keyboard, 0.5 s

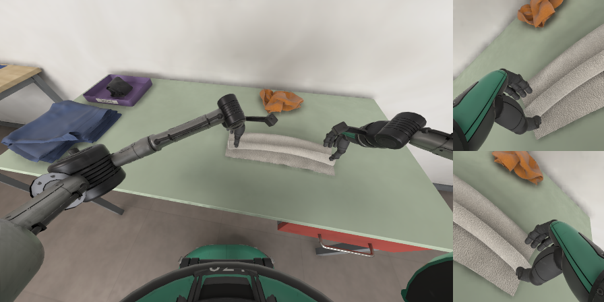R 372 432 329, -1 100 -4, 17 4 98, 47, tips 15 16 124, 21 78 125, 4 78 125, -12 78 121, -27 80 110. L 42 432 388, -1 100 -4, -17 -4 -98, 47, tips 15 -16 124, 21 -78 126, 4 -78 125, -12 -79 121, -28 -80 109. Base. Head 0 46. Camera 1289, 0 80 60, 100 0 0

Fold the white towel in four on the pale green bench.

R> a2 f1 w2 k2 x1 L> d2 w2 k2
